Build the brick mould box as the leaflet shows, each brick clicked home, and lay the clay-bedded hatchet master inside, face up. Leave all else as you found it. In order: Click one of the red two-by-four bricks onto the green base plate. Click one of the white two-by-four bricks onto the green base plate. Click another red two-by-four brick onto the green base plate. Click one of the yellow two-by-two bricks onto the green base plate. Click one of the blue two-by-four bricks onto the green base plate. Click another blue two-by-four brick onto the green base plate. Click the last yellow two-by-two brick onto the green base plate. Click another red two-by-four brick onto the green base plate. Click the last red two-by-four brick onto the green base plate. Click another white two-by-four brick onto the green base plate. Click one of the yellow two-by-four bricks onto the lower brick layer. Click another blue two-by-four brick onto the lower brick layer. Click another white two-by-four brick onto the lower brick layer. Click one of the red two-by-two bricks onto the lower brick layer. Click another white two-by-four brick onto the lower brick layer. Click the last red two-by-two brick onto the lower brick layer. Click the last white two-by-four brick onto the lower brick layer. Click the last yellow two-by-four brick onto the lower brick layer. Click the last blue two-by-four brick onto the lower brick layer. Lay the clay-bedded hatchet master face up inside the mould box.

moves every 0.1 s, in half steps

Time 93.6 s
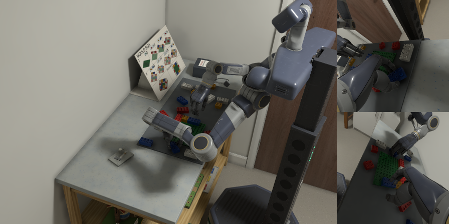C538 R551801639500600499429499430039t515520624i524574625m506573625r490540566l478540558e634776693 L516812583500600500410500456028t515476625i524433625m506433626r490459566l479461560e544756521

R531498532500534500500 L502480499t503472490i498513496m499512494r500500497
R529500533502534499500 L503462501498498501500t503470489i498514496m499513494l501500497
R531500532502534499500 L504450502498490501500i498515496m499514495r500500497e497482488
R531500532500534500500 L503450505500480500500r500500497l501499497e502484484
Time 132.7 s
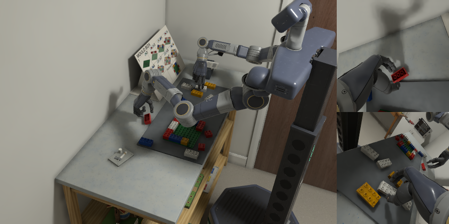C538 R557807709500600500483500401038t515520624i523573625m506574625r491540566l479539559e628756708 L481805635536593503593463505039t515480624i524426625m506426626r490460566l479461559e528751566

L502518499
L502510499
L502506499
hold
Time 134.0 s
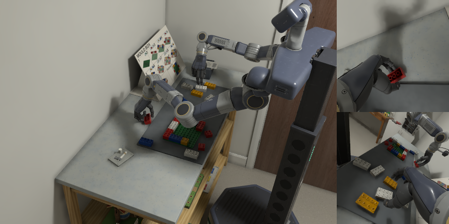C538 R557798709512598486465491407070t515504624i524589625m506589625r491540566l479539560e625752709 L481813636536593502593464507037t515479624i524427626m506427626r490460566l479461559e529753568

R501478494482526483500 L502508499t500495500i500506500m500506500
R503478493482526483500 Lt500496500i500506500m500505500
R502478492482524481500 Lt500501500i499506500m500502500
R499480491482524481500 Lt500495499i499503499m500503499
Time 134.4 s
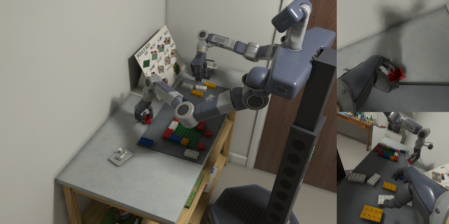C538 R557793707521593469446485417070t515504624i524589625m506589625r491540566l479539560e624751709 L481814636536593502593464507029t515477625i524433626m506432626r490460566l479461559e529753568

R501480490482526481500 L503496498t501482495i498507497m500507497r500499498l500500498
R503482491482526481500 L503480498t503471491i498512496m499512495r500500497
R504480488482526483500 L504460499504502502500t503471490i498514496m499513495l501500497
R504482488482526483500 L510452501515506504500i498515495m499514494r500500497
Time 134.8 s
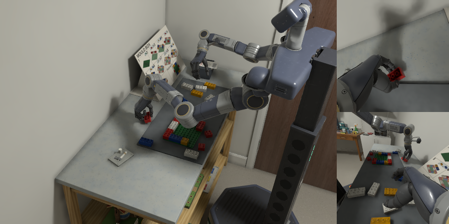C538 R557788704526584452428483432070t515504624i524589625m506589625r491540566l479539560e625753708 L481810636535593503593464506026t515474624i523433625m506433625r491460563l479461557e529753567

R504482488483524482500e511506502 L516454499526510507500t503472490r500500497l501499498
R502482484482524481500e514506503 L523458502532514508500r500500497l500500498
R502484484482526481500 L529462504533516507500r500500497l500500498
R503484486482526483500 L536466507534514508500
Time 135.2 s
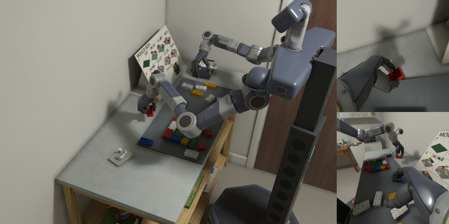C538 R557784701527572436415487450070t515504624i524589625m506589625r491540566l479539560e629756708 L486800638531593521595470489026t515474624i523433625m506433625r491460560l479460554e532758554

R504484488482526483500 L540468510534514508500r499499497l500499498
R504482488482526481500 L540470510534514508500e534534458
R504482488482526481500 L540472510534514508500e538534463
R503484486481526482500 L541474511533516507500m500514495r500499499l500499499
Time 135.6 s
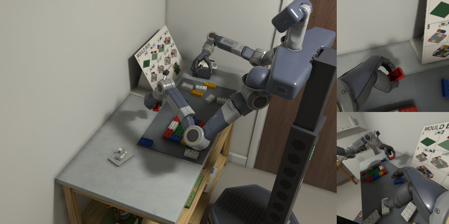C538 R557780698521559422405494470070t515504624i524589625m506589625r491540566l479539560e635761707 L494793641528586542595482473026t515474624i523433625m506433625r490459557l479459552e540767544

R504484485481524482500 L544476512533516507500
R506484487483524482500 L543476510534514508500
R504484485483526482500 L541476511534514508500t502472490r500499499
R504484485481526482500 L541476511533516509500
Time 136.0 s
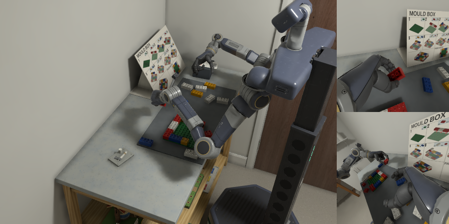C538 R558776695512545411401505489070t515504624i524589625m506589625r491540566l479539560e642768704 L503787644529575559591497459026t515474624i523433625m506433625r490458557l478459551e552776540

R504484485481526482500 L541478511533516509500
R504484485482526481500 L542478513533514507500
R503486483482524481500 L542478513533514507500
R503486483481524482500e528520484 L541478511534514508500
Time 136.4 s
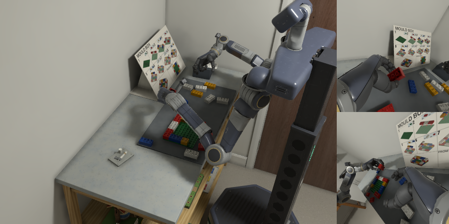C538 R558772691499531405402519507070t515504624i524589625m506589625r491540566l479539560e648773699 L513782648532560573586514450026t515474624i523433625m506433625r490458556l478459551e564784539

R502486482482526483500 L541478511534514508500
R502486482483526482500 L542476513533516509500
R501486480482524481500 L540478514533516509500
R501488480481524482500 L539478512534514508500
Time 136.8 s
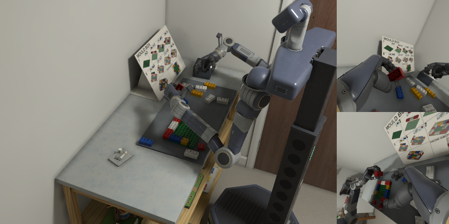C538 R557769687484518403409534522070t515504624i524589625m506589625r491540566l479539560e654778694 L522776651538542582578533447026t515474624i523433625m506433625r490458556l478459551e575789543

R500488478481526482500 L539478512534514508500
R498488479482526481500 L540478514534516508500
R497490478482526481500 L542478516534516508500
R497492478483526482500 L540476514533514509500
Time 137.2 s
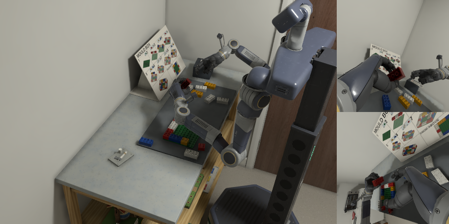C538 R556766683466508406421551533070t515504624i524589625m506589625r491540566l479539560e657783688 L530771654545522586570551450026t515474624i523433625m506433625r490458556l478459551e582792549

R497492478482524483500 L540478514533514509500
R496492476481524482500 L539478512532514508500
R495494474482524481500 L535480513529512507500
R487492466486520486500e503506486 L525484509523510506500
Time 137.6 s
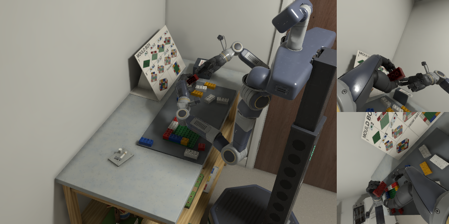C538 R554765678450501414436566539070t515504624i524589625m506589625r491540566l479539560e659786682 L539765658553505585561566458026t515474624i523433625m506433625r490458556l478459551e582792552

R478492457492514491500 L518490505515506504500
R480496458497506495500 L507494500508502502500
R483498468 L503498498
R491498482
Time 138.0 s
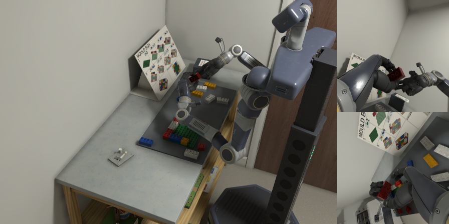C538 R549764670444500417441571540070t515504624i524589625m506589625r491540566l479539560e657786681 L541764658555499583559571461026t515474624i523433625m506433625r490458556l478459551e581792553

hold
hold
hold
R494500487502500499500
R486502476504500499500
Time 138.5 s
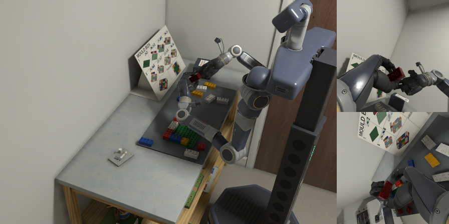C538 R548764669444501417442571540070t515504624i524589625m506589625r491540566l479539560e657786681 L541764658555499583559571461026t515474624i523433625m506433625r490458556l478459551e581792553

R485502474504500499500
R486500476
R488500479
R491500482t500505500i500495500m500496500
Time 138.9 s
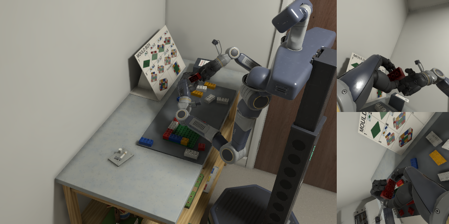C538 R544764664444503417442570541070t515504624i524589625m506589625r491540566l479539560e654786681 L541764658555499583559571461026t515474624i523433625m506433625r490458556l478459551e581792553

R496500486t500506500i500494500m500495500
R497500492t500506500i500494500m500495500
R499498496t500505500i500499500m500495500
Rt500505500i500497500m500498500
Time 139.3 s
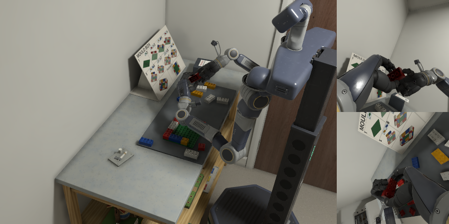C538 R543765662444503417442570541061t515509624i524585625m506585625r491540566l479539560e654786681 L541764658555499583559571461026t515474624i523433625m506433625r490458556l478459551e581792553

Rt501517499i499491500m500493499r500501498l500501498
Rt502528496i499485499m500487498r500500497l501500497 Li499514496m499515494r499499499
Rt502531495i499484499m500485497l501500497
Rt502531494i499482498m500484497r500500497l501500497
Rr500500497
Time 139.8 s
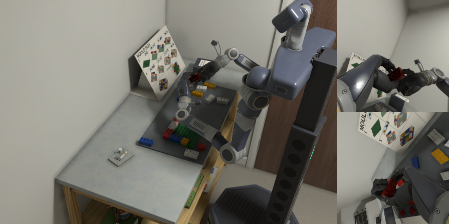C538 R543765662444503417442570541058t515511624i524584625m507584625r491540563l479539556e654786681 L541764658555499583559571461026t515474624i524433625m505433625r489457556l478458551e581792553

Rr499500497l500500498
Rr499500497l500500498
hold
Rm499484497r500501498l500501498 Lt502479494i499511497m500511496
Lt501493499i500504500m500504499
Lt500501500i500499500m500499500
Rt503531494r500501499l500501499 Lt500502500i500498500m500498500
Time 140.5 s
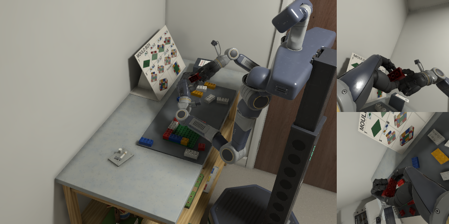C538 R543764662444503417442570541058t515511625i524584625m506584625r490541557l478541552e654786681 L541764658555499583559571461030t515476624i524431626m505431625r489457556l478458551e581792553

Lt500503500i500497500m500497500
Lt500503500i500496500m500496500
Rr500501499l500501499 Lt500506500i500494500m500494500r500501504l500501502
Lt500504500l501502505
Lm501498500r500502507l500501503
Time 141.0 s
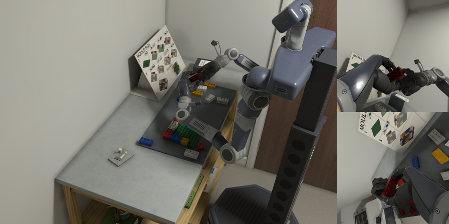C538 R543764662444503417442570541058t515511625i524584625m506584625r490542556l478542551e654786681 L541764658555499583559571461041t514481624i524425626m505425625r490458559l478460554e581792553

Rr499501499 Lr500500504l500500502
Lr500499503l500500502
Lr500500502
Lr500500502
Ll501500502
Lr500500501
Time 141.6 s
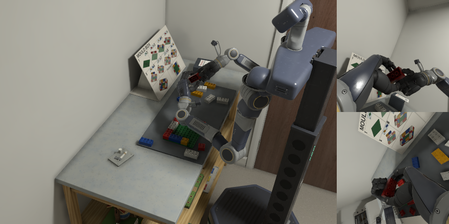C538 R543765662444503417442570541058t515511625i524584625m506584625r489543556l478542551e654786681 L541764658555499583559571461042t514482624i524425626m506425625r490459565l478460557e581792553

R503500501 L498498494r500501501
R505498504 L495500489l500501501
R508498509 L491500479r500501501
R512498514 L486500471
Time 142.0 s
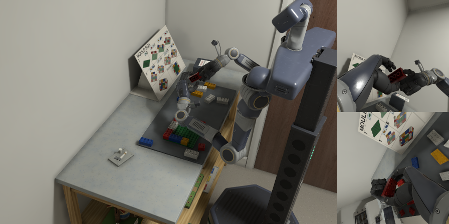C538 R544764663444503417442570541058t515511625i524584625m506584625r489543556l478542551e654786681 L540764656555500583559571461042t514482624i524425626m506425625r490460566l478461559e582792553

R516498521 L478500464e491496487
R518498519501498502500 L477500462498502501500t501499500i500501500e488496486
R509502506505494504500 L483502463493502504500t501495499i499503499m500503499r500500499l501500499e492498488
R502506489509490506500 L489506462488502511500t501500500i500501500m500501500r500499500l501500500
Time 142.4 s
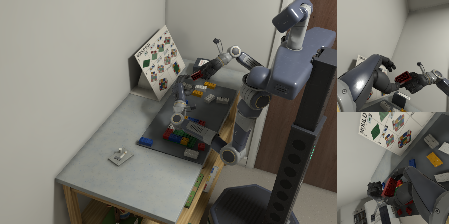C538 R547765667446503416440569541058t515511625i524584625m506584625r489543556l478542551e656786681 L535765648556502583558570459039t515480624i524426625m506426625r490460566l478461559e581792550

R498508475514484510500e498496508 L489512447482504517500t500500501
R495512467517478515500e497494509 L486514432477504520500
R494512466518476517500 L483516427472506523500
R496514464520474516500 L483518425472506526500
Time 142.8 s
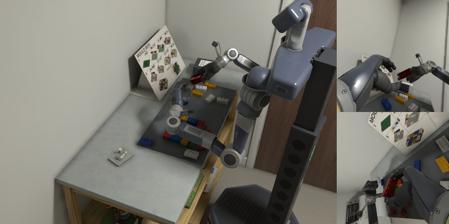C538 R546767660459509409428557539058t515511625i524584625m506584625r489543556l478542551e655786682 L532769635556525579546570445040t515481625i524426626m506426625r490459566l479461559e579790545

R495514463520474516500 L482518423472506526500
R495512463521474517500 L483518425472506526500t500500499e472480454
R496514464521474517500 L483518425472506523500e472476451
R496514462521474517500 L485518426472506523500
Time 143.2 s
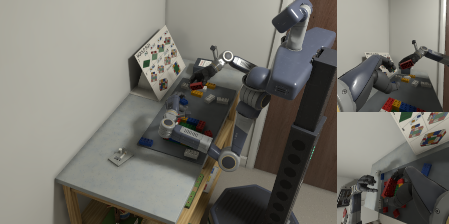C538 R545771652476520405414541530058t515511625i524584625m506584625r489543556l478542551e651784685 L527774617552551569531564429039t515480624i524426626m506426625r490459566l479461559e574786536

R495512463521476517500 L485518426472506526500
R496512464520476516500 L485518426472506526500
R497512463520474516500 L485518426472506523500
R496512462521474517500 L486520428471506524500e485472459
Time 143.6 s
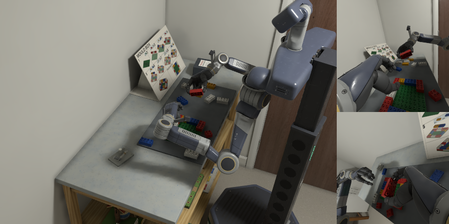C538 R544775644492533406405526517058t515511625i524584625m506584625r489543556l478542551e646782688 L523780600542573553516552416039t515480624i524426626m506426625r490459566l479461559e571781528

R496512462521474517500 L486520428472506526500e490470459
R496512462520474516500 L486520428472506526500e493472464
R496512462518476517500 L486520428471504524500e495476467
R497512466518478517500 L487518434474504522500e497480471
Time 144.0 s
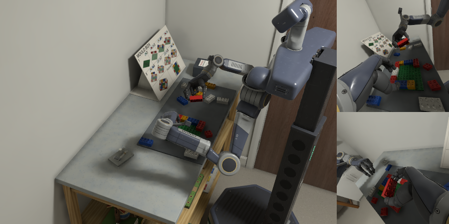C538 R543779634506549413401511499058t515511625i524584625m506584625r489543556l478542551e638779691 L518786581526591531504531405039t515480624i524426626m506426625r490459566l479461559e570775518

R500506478511486509500 L492510459484504513500
L499502488
R504500502500500500500 L503498501498500501500
hold
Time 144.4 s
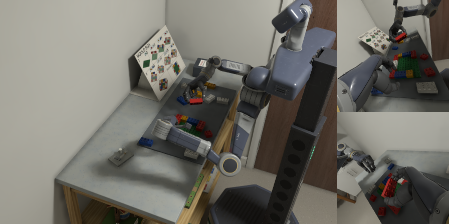C538 R543780633509552415400508495058t515511625i524584625m506584625r489543556l478542551e637778691 L517787578523594527501527404039t515480624i524426626m506426625r490459566l479461559e569774517

R503500498501498502500 L502500496499500503500
R501504483510488508500 L496508469488502511500
R498508468517480515500 L490518442477504520500
R496512462518476517500 L488526431473506525500
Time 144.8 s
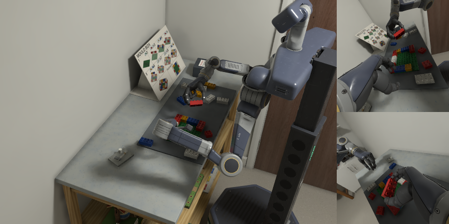C538 R542781629512559420401503487058t515511625i524584625m506584625r489543556l478542551e634777692 L515789571515597518498518402039t515480624i524426626m506426625r490459566l479461559e571773515

R498514461520474516500 L488530436472506523500
R498512461521474517500 L492530452479504519500e516492484
R498512461521474517500 L497528473486502514500
R498512461521474517500e461476502 L501522490491502508500
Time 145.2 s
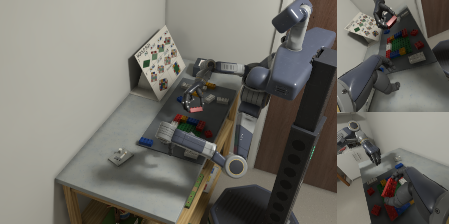C538 R541785620520574436407494464058t515511625i524584625m506584625r489543556l478542551e623771692 L512797559500600501493501400039t515480624i524426626m506426625r490459566l479461559e575772512

R499514462521474517500e461476499 L503516498497500502500
R499512462519476518500e462480494 L503510501
R500512460518476517500 L503506501
R500512460520474516500 L503502501
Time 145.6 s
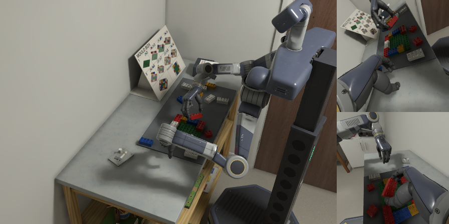C538 R541788613521584450415490448058t515511625i524584625m506584625r489543556l478542551e617768691 L512799559500600500493500400039t515480624i524426626m506426625r490459566l479461559e575772512

R500512460521474517500
R501514461521474517500
R501514461521476517500
R501514461519476518500 L503498501
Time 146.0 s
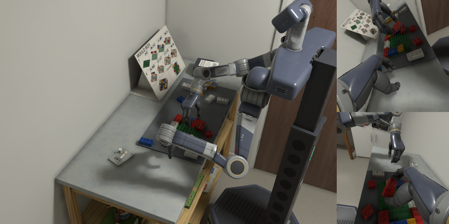C538 R540792604518593469429490430058t515511625i524584625m506584625r489543556l478542551e607763687 L512800559500600500494500400039t515480624i524426626m506426625r490459566l479461559e576773512

R502514460518474517500
R502516460520474516500
R502518463521474517500t501531493m500485497
R501520466519476518500
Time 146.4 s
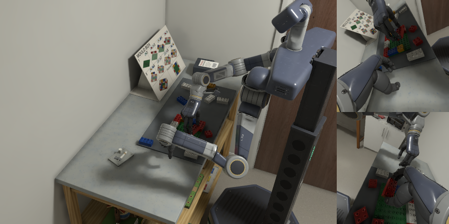C538 R539796596510599487446494416058t515511625i524584625m506584625r489543556l478542551e600759681 L512800559500600500493500400039t515480624i524426626m506426625r490459566l479461559e575773512

R502522470518476517500e472480476
R503522479515480512500
R504518488511486509500
R504516495
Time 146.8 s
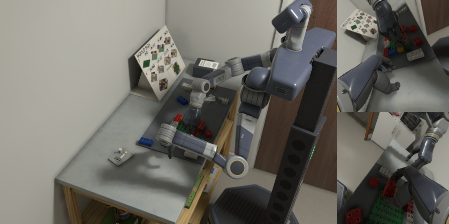C538 R539801592501600500460500408058t515511624i524584625m507584625r489543556l478542551e595756676 L512800559500600500494500400039t515480624i524426626m506426625r490459566l479461559e575773512

R503514498
R503510501
hold
hold
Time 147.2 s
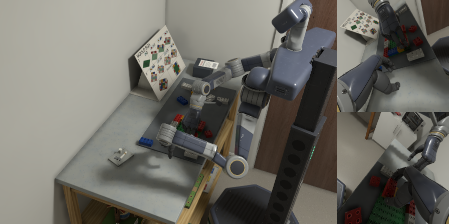C538 R539804591501600500460501408058t515511624i524584625m507584625r489543556l478542551e595757676 L512800559500600500493500400039t515480624i524426626m506426625r490459566l479461559e575773512

hold
Rt503531494
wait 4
R504500502 L504498502
hold
hold
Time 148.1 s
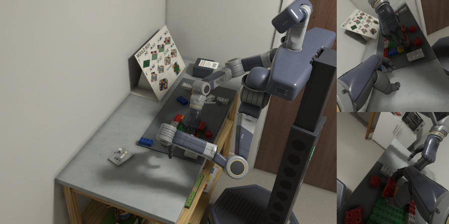C538 R539804592501600500460500408058t515511624i524584625m507584625r489543556l478542551e596757676 L512799559500600500493500400039t515480624i524426626m506426625r490459566l479461559e576773512

R503498501
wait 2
R503500505
R504502507
R503504505
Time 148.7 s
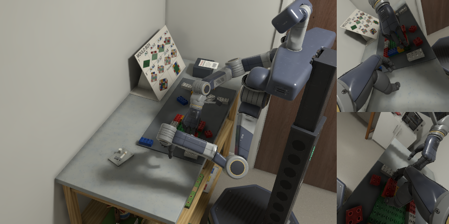C538 R539804592501600500460500408058t515511624i524584625m507584625r489543556l478542551e596758676 L512800559500600500493500400039t515480624i524426626m506426625r490459566l479461559e576773512

R503506501
R503512501
R501518502
R499518503t504531494
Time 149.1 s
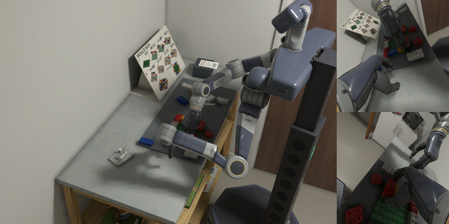C538 R539807593501600500460500408058t515511624i524584625m507584625r489543556l478542551e597759676 L512800559500600500493500400039t515480624i524426626m506426625r490459566l479461559e576773512

R501514502
R501510502
R501506502
R503504505
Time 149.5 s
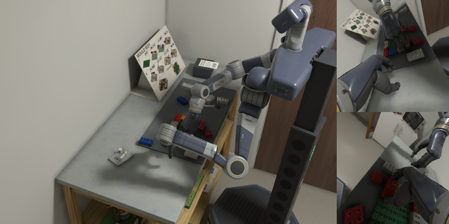C538 R538810593501600500460500408058t517511624i524584625m507584625r489543556l478542551e597760675 L512799559500600500493500400039t515480624i524426626m506426625r490459566l479461559e576773512

R503502508
R499500498
R498502489
R498502494
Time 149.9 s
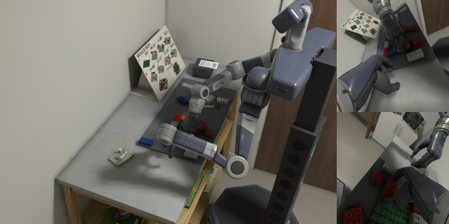C538 R538810592501600500460500408058t517510624i524583625m507583625r489543556l478542551e597760675 L512799559500600500493500400039t515480624i524426626m506426625r490459566l479461559e575773512

R503502505
R504504507
Rt501532493
hold
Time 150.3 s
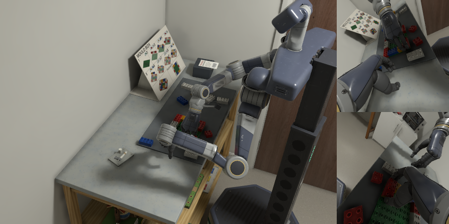C538 R538810593501600500460500408058t516511624i524583625m507584625r489543556l478542551e598760675 L512800559500600500494500400039t515480624i524426626m506426625r490459566l479461559e575773512

hold
R504500502t501516499i499491500m500492499
R503496501t500499500i500499500m500499500
Rt500498500i500501500m500501500
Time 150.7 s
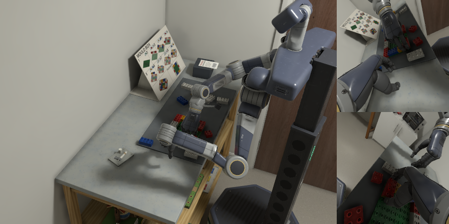C538 R538810593501600500460500408061t515509624i524584625m507585625r489543556l478542551e597760675 L512800559500600500493500400039t515480624i524426626m506426625r490459566l479461559e575773512

R503496501t500498500i500502500m500502500
Rt500497500i500504500m500503500
R503494501t500492500i500507500m500507500r500499502l500499501
R504480499499498503500t500495500i500504500m500505500r501497503l501497503e494488506
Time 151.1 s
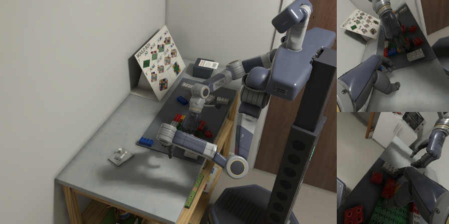C538 R538809593501600500460500408072t515503624i524590625m507590625r490542557l478541551e597760675 L512799559500600500493500400039t515480624i524426626m506426625r490459566l479461559e575773512

R507470500t500498500i500501500m499501500r500498506l500499504
R506478501t500501500r500499504l501499503
R503492501r500500503l501499505
Rr500500502
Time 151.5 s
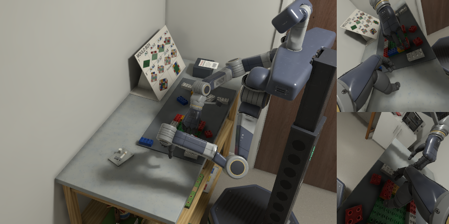C538 R539805593500600500461500408072t515503624i524590625m506590625r490540562l479539557e597758677 L512799559500600500493500400039t515480624i524426626m506426625r490459566l479461559e576773512

Rt500504500i500496500m500496500r500500504l500500504
Rt500512500i500488500m500488500
Rt500512500i500488500m500488500
Rt500511500i500488500m500488500
